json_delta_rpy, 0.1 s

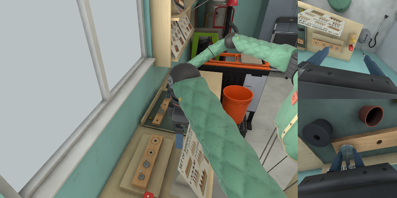R 836 -612 63, 31 -1 -95, 5 100 0, 32. L 619 315 585, 0 0 -100, 0 100 0, 110. Base. Camera 581 770 1058, 25 -77 -59, -96 -26 -6

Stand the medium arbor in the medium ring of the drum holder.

{"right": {"position": {"x": 0.2, "y": -0.3, "z": -0.2}, "grip": 0.00}}
